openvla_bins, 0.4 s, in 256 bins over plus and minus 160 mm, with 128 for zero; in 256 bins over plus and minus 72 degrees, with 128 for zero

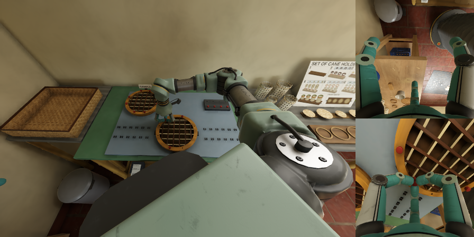R -73 10 710, 0 60 80, -2 80 -60, 7, tips 0 -11 132, 10 6 132, -11 6 132. L -515 190 266, 0 61 80, 86 -40 31, 142, tips 0 82 147, 71 -41 147, -71 -41 147. Base. Head -30 53. Camera 644, 0 -60 -80

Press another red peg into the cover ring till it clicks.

111 140 129 128 128 128 0 128 128 128 128 128 128 128 128 128 128 128 128 128 128 128 255 128 128 128 128 128 128 128 128 128 128 128 128 128 128
